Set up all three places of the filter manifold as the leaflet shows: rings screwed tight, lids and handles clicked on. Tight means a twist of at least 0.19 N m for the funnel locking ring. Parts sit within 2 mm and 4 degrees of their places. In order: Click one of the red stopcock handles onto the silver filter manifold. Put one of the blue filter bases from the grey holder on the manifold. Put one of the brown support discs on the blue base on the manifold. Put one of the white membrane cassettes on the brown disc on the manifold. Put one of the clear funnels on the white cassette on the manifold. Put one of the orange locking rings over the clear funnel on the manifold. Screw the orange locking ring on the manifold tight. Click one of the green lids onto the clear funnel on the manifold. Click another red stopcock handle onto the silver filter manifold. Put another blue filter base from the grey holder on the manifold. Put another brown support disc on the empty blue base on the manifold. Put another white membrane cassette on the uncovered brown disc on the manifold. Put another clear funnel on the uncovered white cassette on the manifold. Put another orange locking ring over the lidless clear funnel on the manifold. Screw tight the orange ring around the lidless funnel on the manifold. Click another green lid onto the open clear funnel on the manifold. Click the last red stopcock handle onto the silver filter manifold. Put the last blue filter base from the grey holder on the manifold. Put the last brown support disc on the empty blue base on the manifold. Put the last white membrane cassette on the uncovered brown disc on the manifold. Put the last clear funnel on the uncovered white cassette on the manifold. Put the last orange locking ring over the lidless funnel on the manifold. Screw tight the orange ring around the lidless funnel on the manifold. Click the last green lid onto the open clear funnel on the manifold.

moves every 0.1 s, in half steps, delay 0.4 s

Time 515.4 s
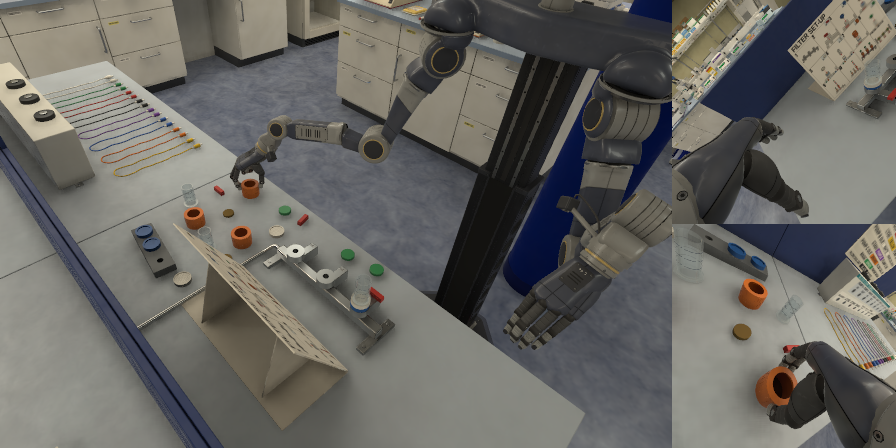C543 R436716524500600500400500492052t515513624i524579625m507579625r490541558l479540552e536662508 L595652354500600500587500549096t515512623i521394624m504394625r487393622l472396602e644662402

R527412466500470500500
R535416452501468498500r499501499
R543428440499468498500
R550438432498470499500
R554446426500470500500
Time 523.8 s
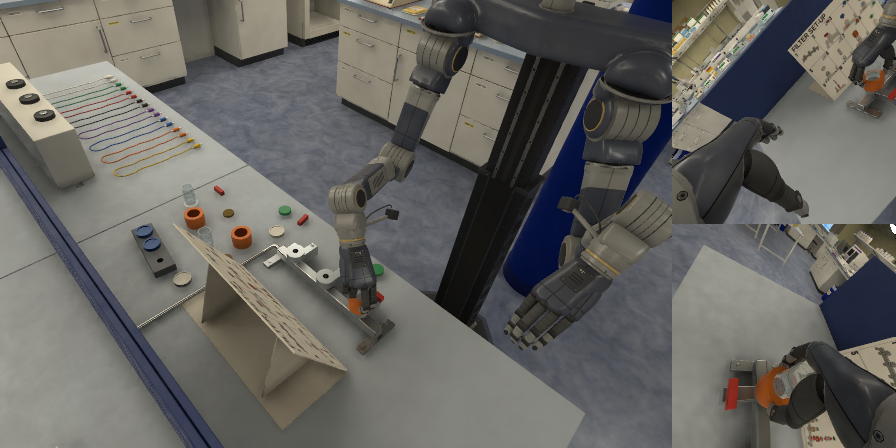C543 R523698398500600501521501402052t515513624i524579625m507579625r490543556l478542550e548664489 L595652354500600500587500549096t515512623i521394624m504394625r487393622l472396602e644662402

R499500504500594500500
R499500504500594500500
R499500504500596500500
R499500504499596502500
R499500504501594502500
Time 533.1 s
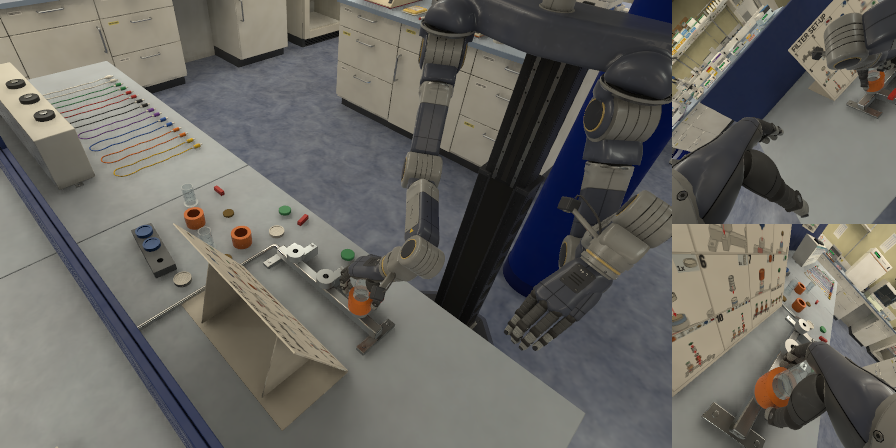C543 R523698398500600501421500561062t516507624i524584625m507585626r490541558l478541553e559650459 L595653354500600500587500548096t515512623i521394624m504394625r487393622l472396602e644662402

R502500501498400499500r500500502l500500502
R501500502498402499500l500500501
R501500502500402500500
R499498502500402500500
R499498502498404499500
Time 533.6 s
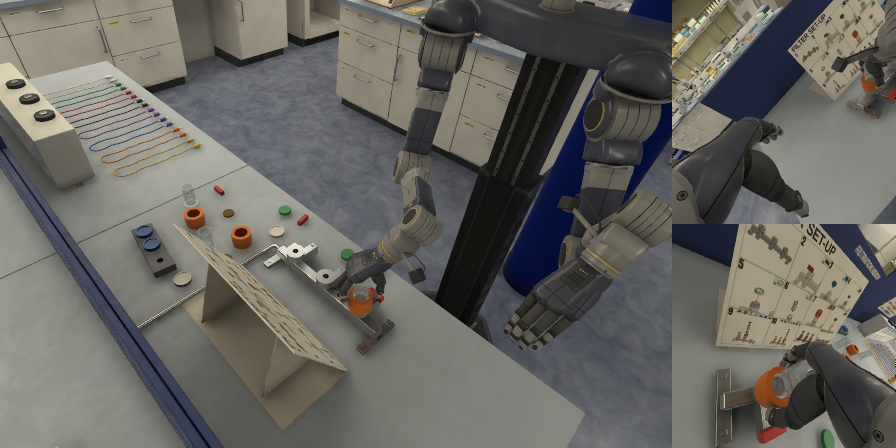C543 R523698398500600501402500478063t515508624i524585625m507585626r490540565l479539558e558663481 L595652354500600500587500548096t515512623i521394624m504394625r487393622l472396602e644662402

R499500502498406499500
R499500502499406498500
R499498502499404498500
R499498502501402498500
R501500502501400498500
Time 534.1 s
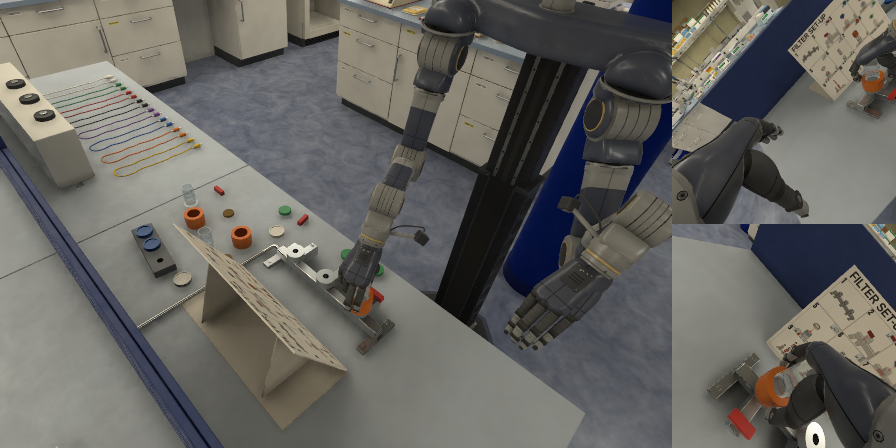C543 R523698398499600501459501409062t515508624i524585625m507585626r490540566l478539559e557667494 L595652354500600500587500549096t515512623i521394624m504394625r487393622l472396602e644662402

R501498502501400498500
R499498504501400498500
R501496504501404498500
R501496502499438498500
hold
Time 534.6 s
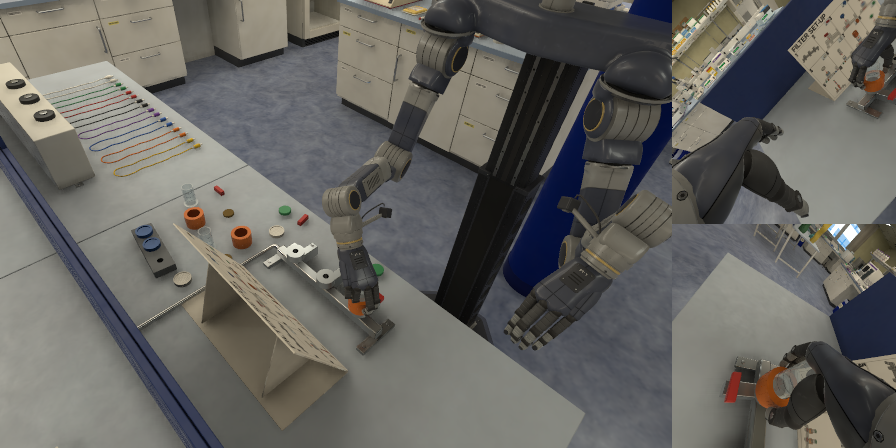C543 R523698398499600500548501412062t515508624i524585625m507585626r490540566l478539559e544661486 L595652354500600500587500549096t515512623i521394624m504394625r487393622l472396602e644662402

hold
hold
hold
hold
R499498502
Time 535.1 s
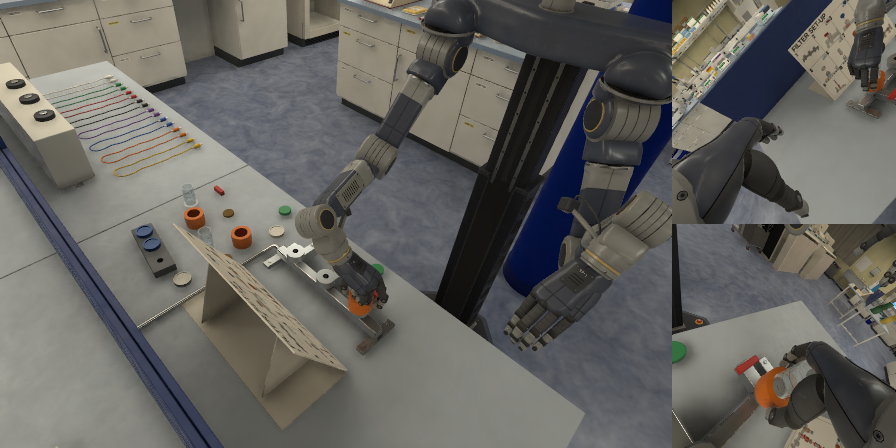C543 R523698398500600500592500460062t515508624i524585625m507585626r490540566l478539559e532649473 L595653354500600500587500548096t515512623i521394624m504394625r487393622l472396602e644662402

Rt500508500i500492500m500492500
Rt500512500i500488500m500488500
Rt500501500i500499500m500499499
Rt500505500i499499500m500500499r500500499
Rt501511499i499497500m500497499r500500497l501500497
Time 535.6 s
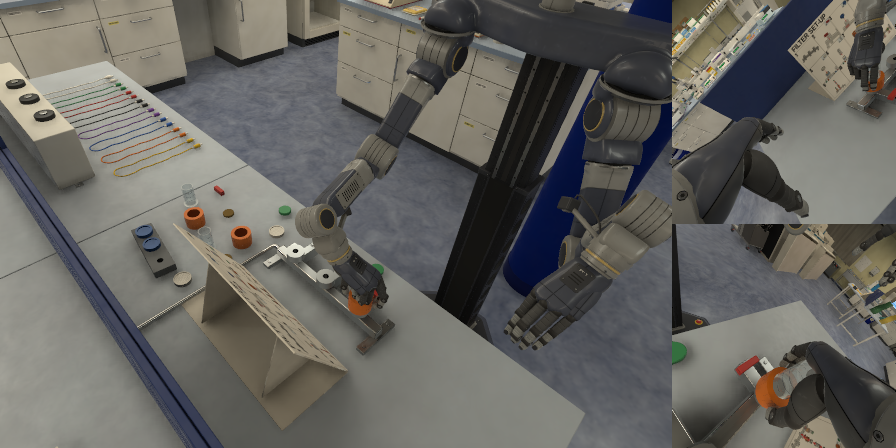C543 R523698398500600500592500460061t515508624i524585625m507585626r490540566l478539559e532649473 L595653354500600500587500549096t515512623i521394624m504394625r487393622l472396602e644662402

Rt501515498i499494499m500495499
Rt501513498m500495499r500500497
Rt501515498i500491499m500492498r500500497l501501497
R503498503500518500500
R501500502499558502500r500500497l500501498
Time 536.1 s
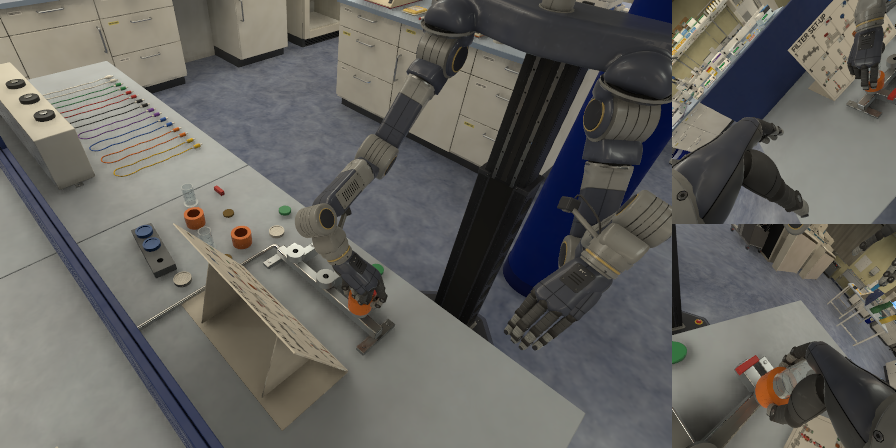C543 R523698398500600500592500460053t515513625i524581625m507581625r490540564l479539558e532649473 L595652354500600500587500549096t515512623i521394624m504394625r487393622l472396602e644662402

R501500502499588502500m499493499r500501497l500500498
R501500502500598500500
R499500502500600500500t502515498r500501497l500501498
R500500500500600500500
R499500502500600500500
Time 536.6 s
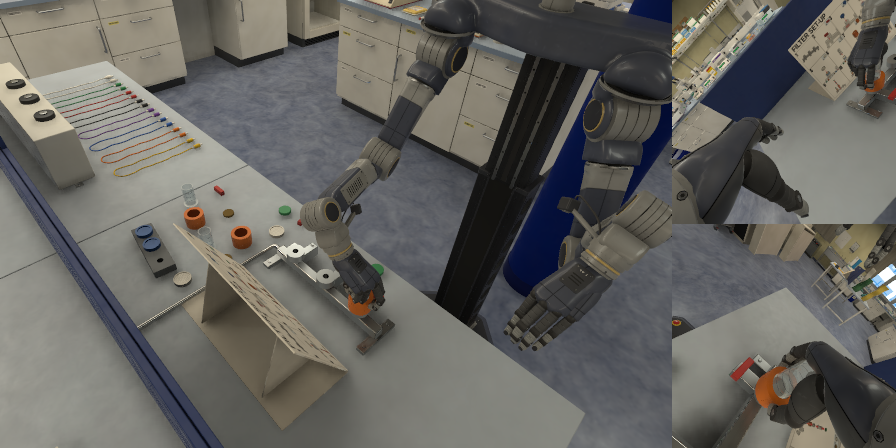C543 R523698398500600500576500435051t514513624i524580625m507580625r490540560l479540554e535654477 L595653354500600500587500548096t515512623i521394624m504394625r487393622l472396602e644662402

R499500502501598502500m500493499r500501499l500501499
R499500502501596502500
R499500502499594502500
R499500504500594500500
R499500504500598500500
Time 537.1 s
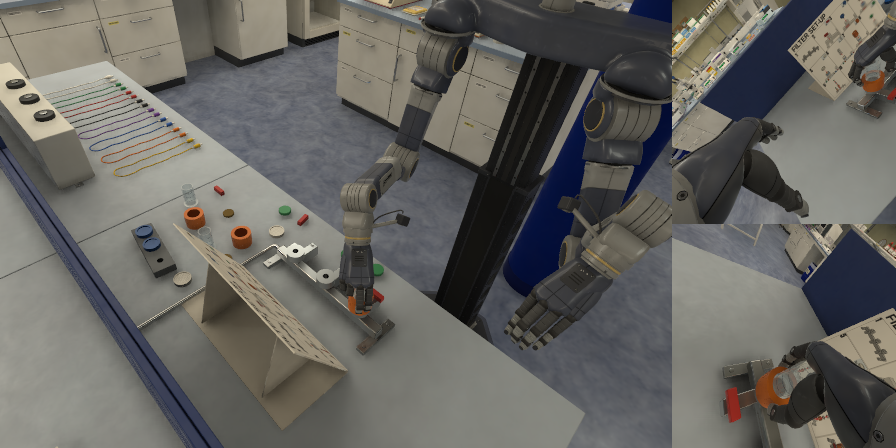C543 R523698398501600500492500400051t515514624i524580625m506580625r490542557l478541551e552666492 L595652354500600500587500549096t515512623i521394624m504394625r487393622l472396602e644662402

R499500504502600501500
R499500504502600501500
R499500504500600500500
R499500504500600500500
R499498504502600501500
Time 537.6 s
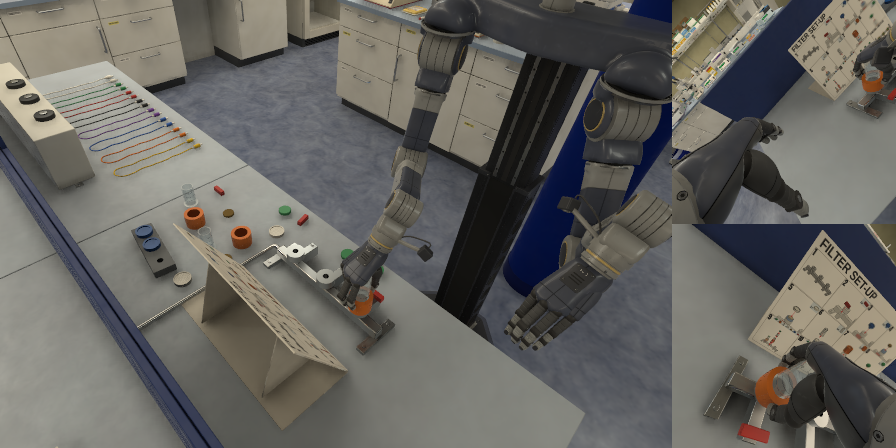C543 R523698398500600500416500445051t515514624i525580625m506580625r490542556l478542551e559666490 L595652354500600500587500549096t515512623i521394624m504394625r487393622l472396602e644662402

R499498504500600500500
R499498504500586500500
R501498504500548500500
R500498506500516500500
hold
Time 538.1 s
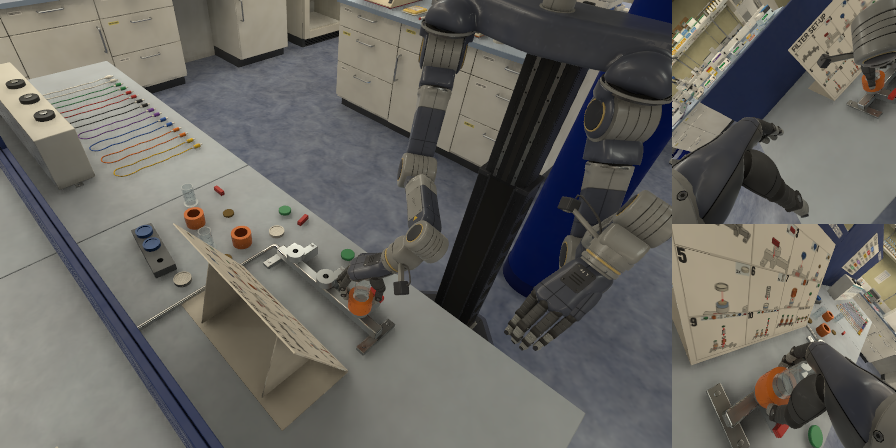C543 R523699398500600500407500536051t515513624i524579625m506579625r490542556l478542551e559657469 L595653354500600500587500549096t515512623i521394624m504394625r487393622l472396602e644662402

hold
Rt501511499i499495499m500496499
R499498504t500502500i500499500m500499500
Rt500499500i500501500m500501500
Rt499498500i500502500m500503500
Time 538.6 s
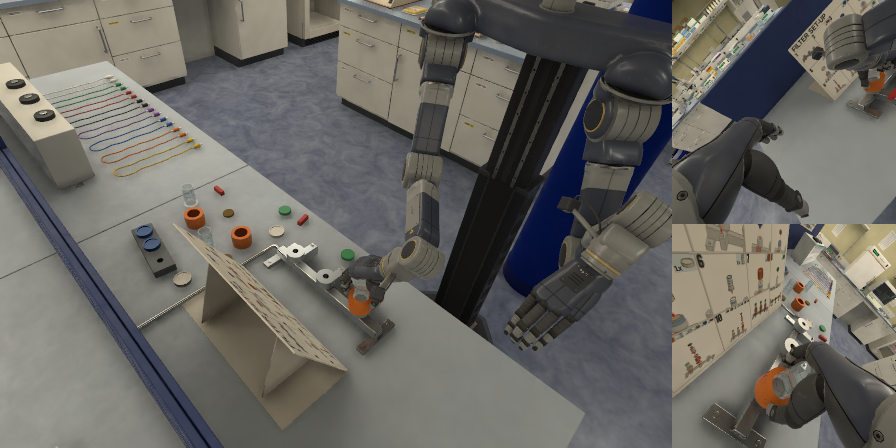C543 R523699398500600500423500564051t516513624i524579625m506579625r490542556l478542551e560649458 L595653354500600500587500548096t515512623i521394624m504394625r487393622l472396602e644662402

Rt500497500i500504500m500504500
Rt499497500i500505500m500505500r500500501l500500501
Rr500500503l500498504
Rt500499500i499502500r500499503l500499503
R499500502500486500500r500498506l501498505
R499500502500450500500t500501500l500500503
R499500504498416499500r500499504l500500503
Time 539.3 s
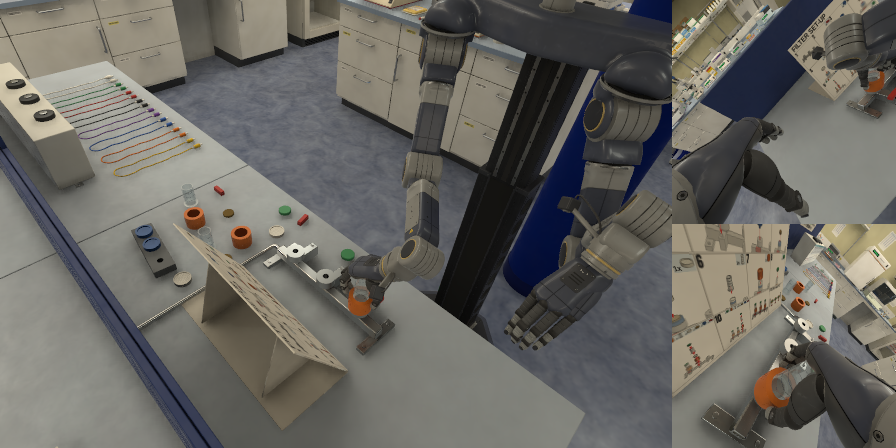C543 R523698399500600500423500564061t515508624i525584625m506584625r490542557l478542551e560649458 L595652354500600500587500548096t515512623i521394624m504394625r487393622l472396602e644662402

R501498504498402499500l500500502
R501498504500400500500r500500503e486546588
R501500502500400500500
R502500501500402500500l501500501
R502498501500402500500
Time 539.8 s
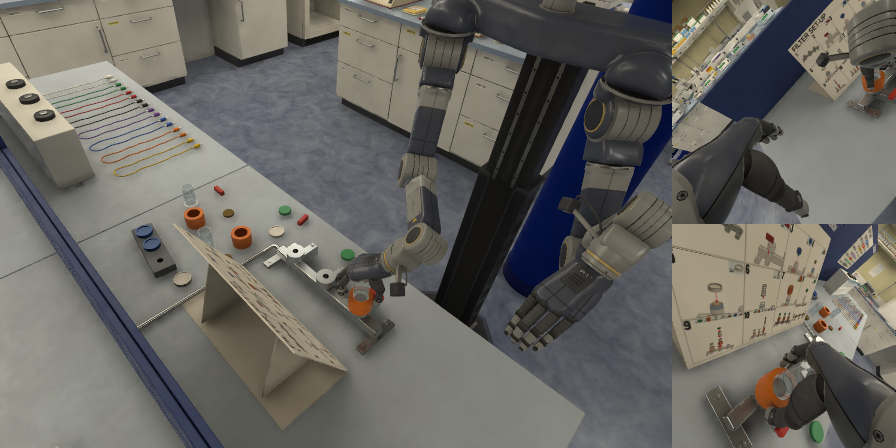C543 R523698398500600500401500514062t515508624i524585625m506585625r490540564l478540558e559660472 L595652354500600500587500548096t515512623i521394624m504394625r487393622l472396602e644662402

R501498502498402499500
R499500502498404499500
R499500502498404499500l500499501
R499498502500404500500
R499498502500406500500
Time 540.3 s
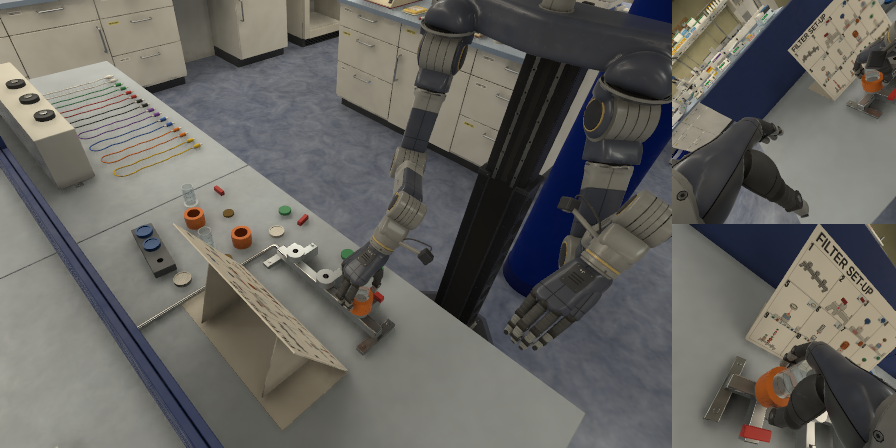C543 R523698398500600501431501428062t515508624i524585625m506585625r490540566l479540559e558667492 L595652354500600500587500548096t515512623i521394624m504394625r487393622l472396602e644662402

R499500502499404498500
R499500502499402498500
R499498502501400498500
R501498504501400498500
R501498504501400498500
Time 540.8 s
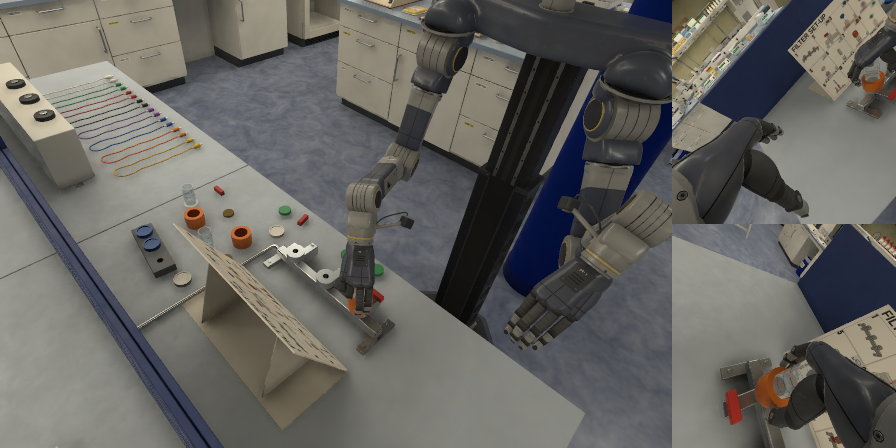C543 R523698398499600500505500400062t515508624i524585625m506585625r490540566l479539560e553666493 L595652354500600500587500549096t515512623i521394624m504394625r487393622l472396602e644662402

R501496502501406498500
R501496502500442500500
hold
R501498504500498500500
hold
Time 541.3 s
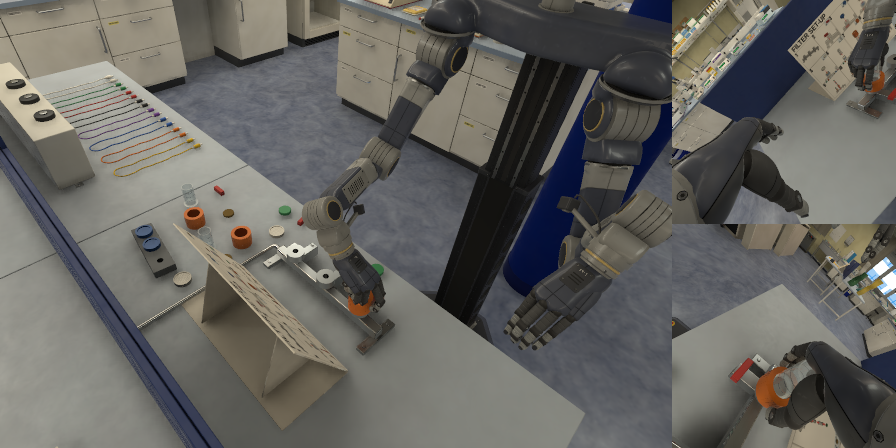C543 R523698398500600500588500453062t515508624i524585625m506585625r490540566l479539560e533651475 L595652354500600500587500549096t515512623i521394624m504394625r487393622l472396602e644662402

hold
hold
Rt500504500i500495500m500496500
Rt500512500i500488500m500488500
Rt500502500i500499500m500499500
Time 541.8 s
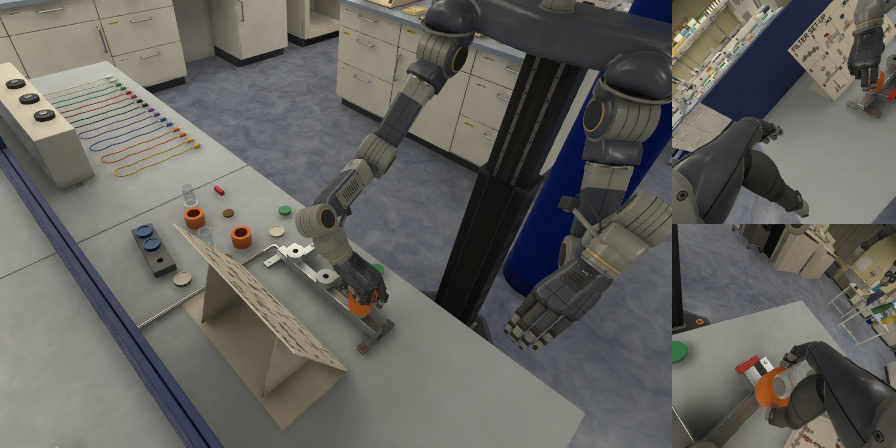C543 R523698398500600500592500460062t515508624i524585625m506585625r490540566l479539560e532649473 L595652354500600500587500549096t515512623i521394624m504394625r487393622l472396602e644662402

Rt500506500i500499500m500499500r500500499l500501499
Rt500512499i499496500m500497499r500500497l501500497
Rt501515498i499493499m500494498l501500497
Rr500500497l501500497
Rt501515498i500491499m500492498r500500497l500500497
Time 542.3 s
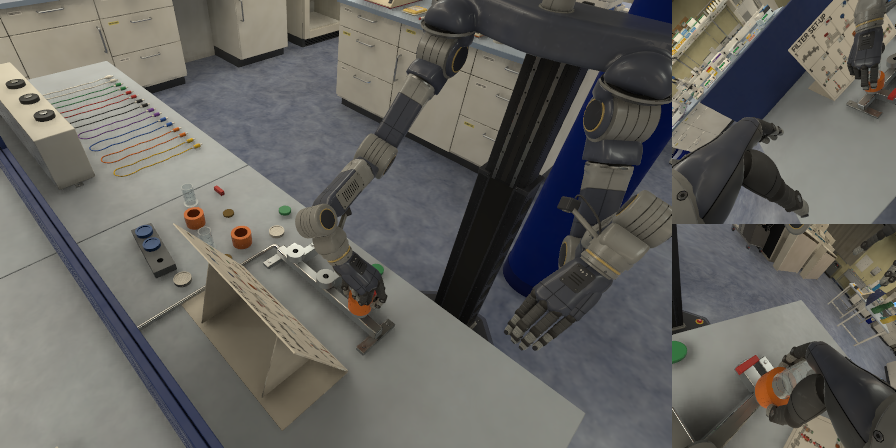C543 R523698398500600500592500460055t515511625i524581625m506581626r490540566l479539560e532649473 L595652354500600500587500549096t515512623i521394624m504394625r487393622l472396602e644662402

R503498503500506500500m500492499
R503498503500542500500r500500497l500500498
R501500502500580500500i499493499l500501498
R501500502500596500500r499500497l500501498
R501500502499600502500
